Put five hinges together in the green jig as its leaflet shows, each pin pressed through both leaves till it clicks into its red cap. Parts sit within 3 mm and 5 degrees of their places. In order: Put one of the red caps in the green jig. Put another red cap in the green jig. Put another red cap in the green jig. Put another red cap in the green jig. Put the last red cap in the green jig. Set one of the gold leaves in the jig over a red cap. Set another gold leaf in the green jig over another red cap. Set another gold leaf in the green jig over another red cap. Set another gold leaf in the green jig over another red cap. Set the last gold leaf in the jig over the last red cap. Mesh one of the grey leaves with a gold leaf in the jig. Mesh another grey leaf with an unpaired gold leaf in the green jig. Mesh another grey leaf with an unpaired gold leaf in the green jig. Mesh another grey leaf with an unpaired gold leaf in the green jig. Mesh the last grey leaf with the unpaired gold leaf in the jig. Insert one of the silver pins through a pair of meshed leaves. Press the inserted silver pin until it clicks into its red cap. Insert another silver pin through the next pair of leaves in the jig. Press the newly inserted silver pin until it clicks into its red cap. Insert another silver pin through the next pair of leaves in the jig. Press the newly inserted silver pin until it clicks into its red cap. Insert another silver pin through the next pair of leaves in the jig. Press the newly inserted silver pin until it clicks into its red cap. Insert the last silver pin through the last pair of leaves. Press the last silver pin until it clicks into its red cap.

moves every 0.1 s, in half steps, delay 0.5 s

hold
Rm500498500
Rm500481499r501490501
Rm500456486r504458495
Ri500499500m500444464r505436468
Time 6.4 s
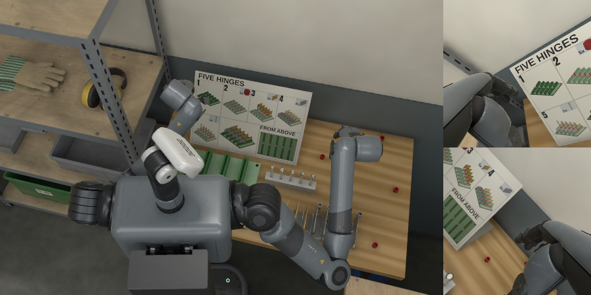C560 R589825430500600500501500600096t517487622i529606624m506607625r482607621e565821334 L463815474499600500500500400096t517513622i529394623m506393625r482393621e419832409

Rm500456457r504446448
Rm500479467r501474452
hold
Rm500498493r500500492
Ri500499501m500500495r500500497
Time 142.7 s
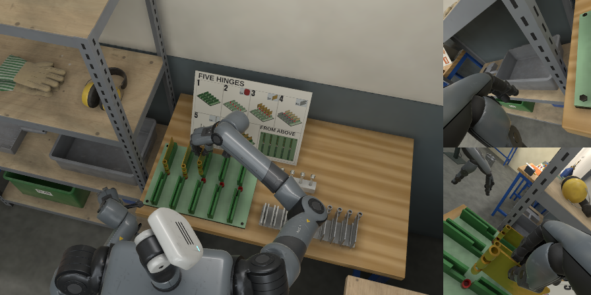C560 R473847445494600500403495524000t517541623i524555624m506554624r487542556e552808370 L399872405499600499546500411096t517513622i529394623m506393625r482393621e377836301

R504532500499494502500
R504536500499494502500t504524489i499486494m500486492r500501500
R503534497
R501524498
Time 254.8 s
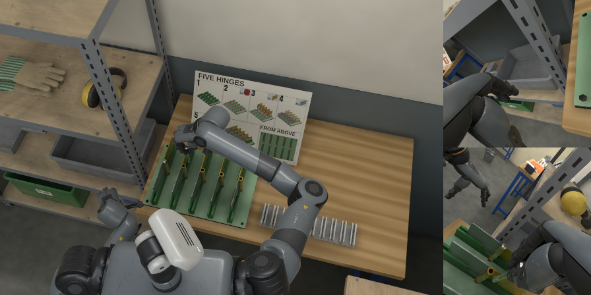C560 R461836440500600499404500526000t517539623i524552624m506556625r486542557e552795377 L399872405499600499546500411096t517513622i529394623m506393625r482393621e377836301

R480506486509500499500
R486508491
R491508501
R496512505
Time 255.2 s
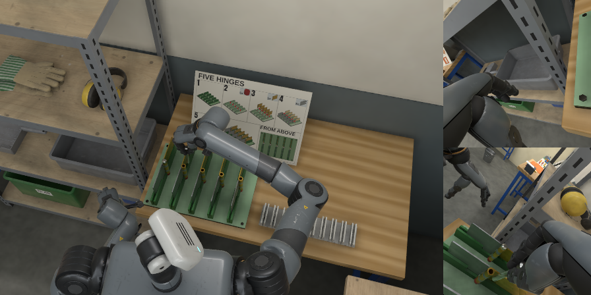C560 R461836440500600501404499526000t517538623i524552625m506555625r486543557e552796377 L399872405499600499546500411096t517513622i529394623m506393625r482393621e377836301

R498512506
R499512502
R501510498
R501506498
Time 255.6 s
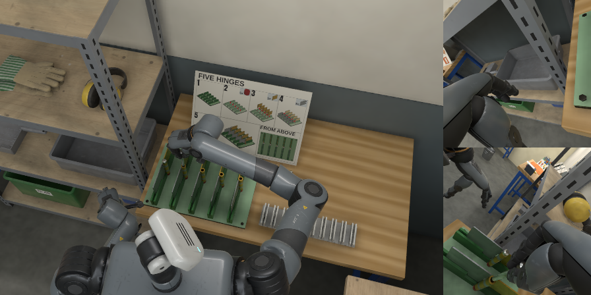C560 R457837437500600505404498526000t517538623i524552625m506555625r486543557e552796377 L399872405499600499546500411096t517513622i529394623m506393625r482393621e377836301

hold
hold
R500510500
R500524500
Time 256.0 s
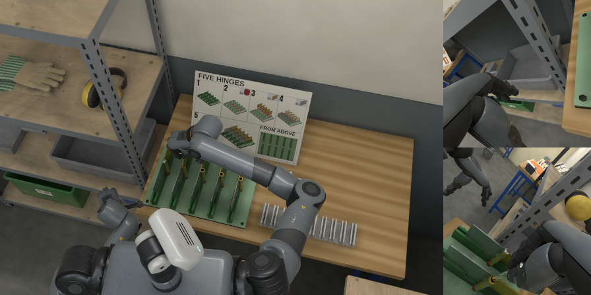C560 R456840438500600505404498526000t517538623i524552625m506555625r486543557e550797377 L399872405499600499546500411096t517513622i529394623m506393625r482393621e377836301

R500534500
R500540500
R501542498
R501542498
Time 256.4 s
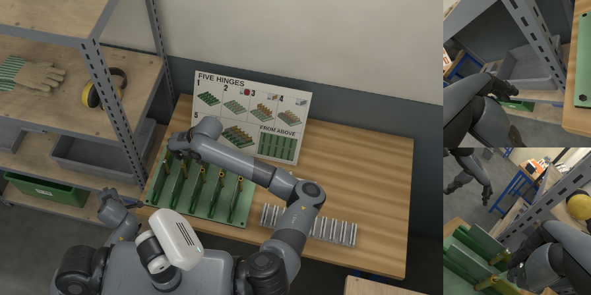C560 R456841438500600506404498526000t517538623i524552625m506555625r486543557e551798377 L399872405499600499546500411096t517513622i529394623m506393625r482393621e377836301

R500536500
R500526500
R501514498
hold
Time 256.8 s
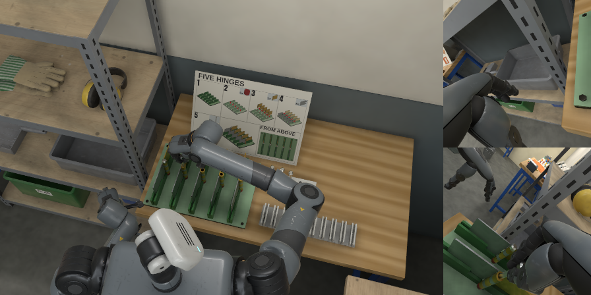C560 R456847438500600505404498526000t517538623i524552625m506555625r486543557e550801376 L399872405499600499546500411096t517513622i529394623m506393625r482393621e377836301

R500500500
hold
Rt501505499m500495498
Rt500502499i500499499m500498499
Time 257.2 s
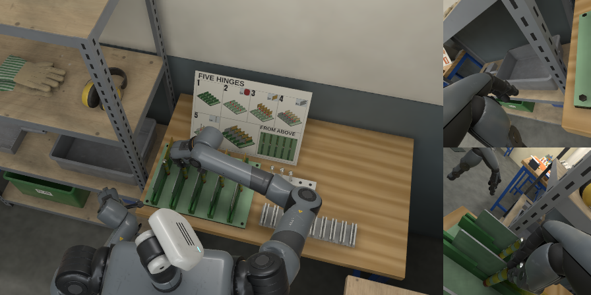C560 R456856438500600505404498526000t517538623i524552625m506555625r486543557e549804375 L399872405499600499546500411096t517513622i529394623m506393625r482393621e377836301

Rt500499500i500501500m500501500
Rt500499500i500502500m500502500
Rt500498500i500503500m500502500
Rt500498500i500503500m500502500
Rt500494500i501508500m500505500r500499501
Rt500490500i501515500m500509499r500499505
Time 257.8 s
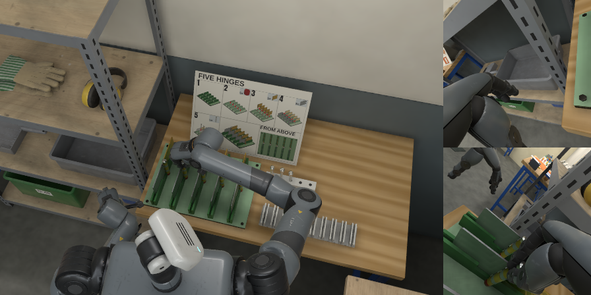C560 R456857438500600506404498526000t517538623i524551625m506555625r486543557e549804374 L399872405499600499546500411096t517513622i529394623m506393625r482393621e377836301

Rt500492500i502516499m500507499
Rt500497500i501515499r500499505
Ri500503500m500500501r500499505
Ri500497501m500499500
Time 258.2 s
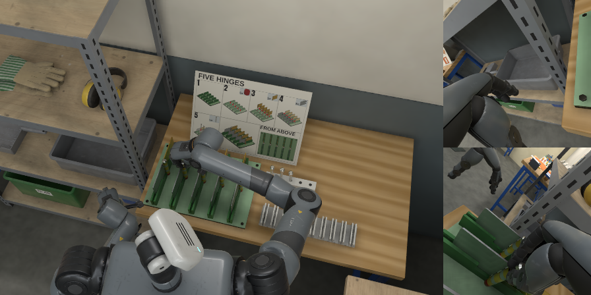C560 R456857438500600506404498526004t517535623i524554625m506558625r486543557e549804374 L399872405499600499546500411096t517513622i529394623m506393625r482393621e377836301

Ri499495501m500499500r500499504
hold
Ri500498500
hold
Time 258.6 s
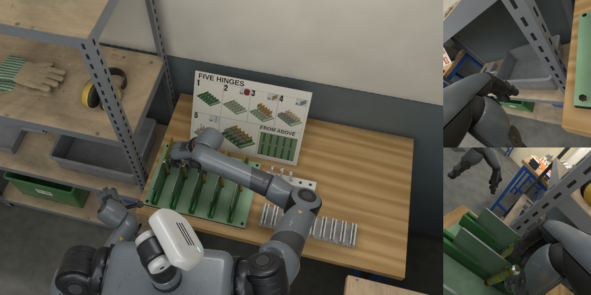C560 R456857438500600506404498526024t517527623i526569624m506566624r487542561e549804374 L399872405499600499546500411096t517513622i529394623m506393625r482393621e377836301

R500494500496500500500
R499486502493500502500
R499484504493500502500
R497486501493500502500
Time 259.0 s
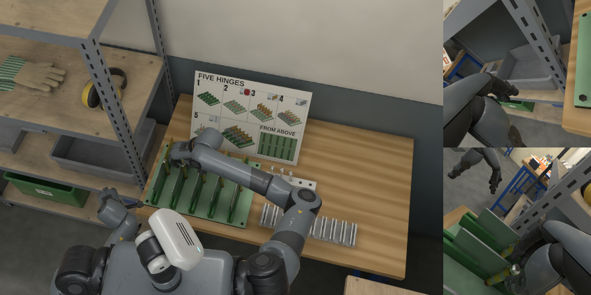C560 R456857438500600506404498526021t517528623i525566625m506565624r487540567e549804374 L399872405499600499546500411096t517513622i529394623m506393625r482393621e377836301

R497490501496500500500
hold
hold
Rt500502500i500497500m500497500
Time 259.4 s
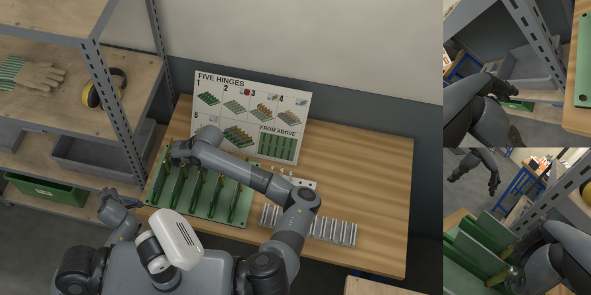C560 R456855438499600502404499526021t517528623i525566625m506565624r487540567e548803375 L399872405499600499546500411096t517513622i529394623m506393625r482393621e377836301

Rt500504500i500495500m500495500
Rt500504500
Rt500504500i500495500m500495500
Rt500504500i500495500m500495500
Rt500504500i500495500m500495500
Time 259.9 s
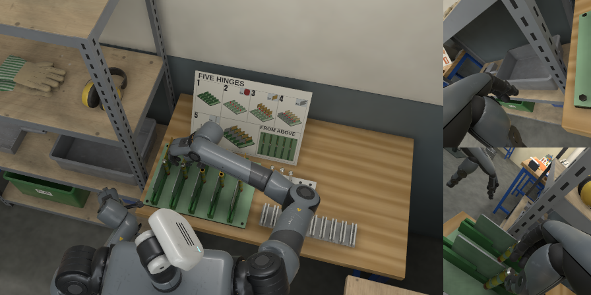C560 R455853438499600500404499526021t517528623i525566625m506565624r487540567e547802376 L399872405499600499546500411096t517513622i529394623m506393625r482393621e377836301

Rt500504500i499495500m500495500
Rt500504500i499495500m500495500
Rt500504500i500495500m500495500
Rt500504500m500497500
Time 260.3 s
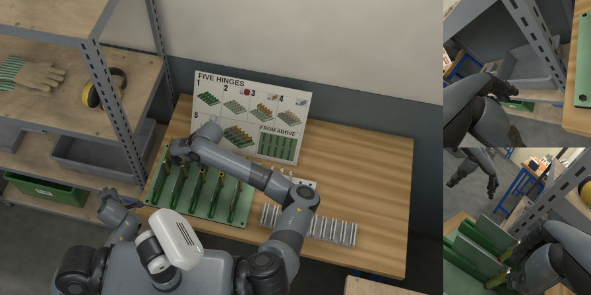C560 R455853438499600500404499526011t517533623i525560625m506560625r487540567e547802376 L399872405499600499546500411096t517513622i529394623m506393625r482393621e377836301

Rt500504500
R500506500t500502499i500498499m500498499
R502512501t501508497i500495498m500496498r500500498
R503516499t501514495i499492497m500494497r500500497
